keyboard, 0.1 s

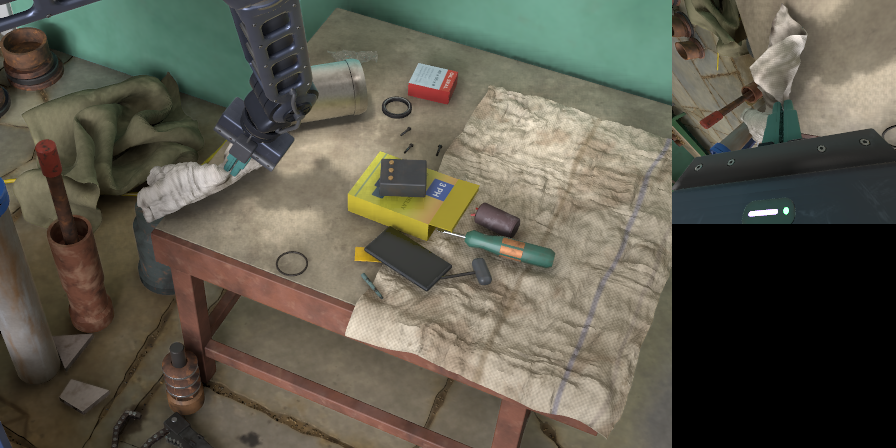R -162 1168 1197, -40 90 20, 81 45 -38, 2. Camera 1246, 0 74 68, 100 0 0

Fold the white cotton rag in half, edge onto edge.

> d17 f3 s5 x2
